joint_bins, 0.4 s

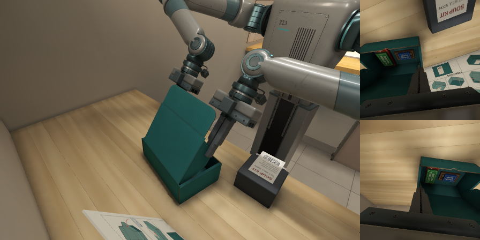R joints 107 23 -121 112 -119 63 101, 669 -83 1036, 52 0 -85, 1 100 1, 2. L joints 81 36 -86 115 -129 87 81, 667 140 1037, 52 1 -85, -3 100 -1, 2. Torso joints 794. Base. Camera 947 400 1405, -47 -67 -57, -83 56 2

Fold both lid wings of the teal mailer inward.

120 126 122 143 89 144 155 62 119 130 119 143 91 130 142 0 129 128 128 128
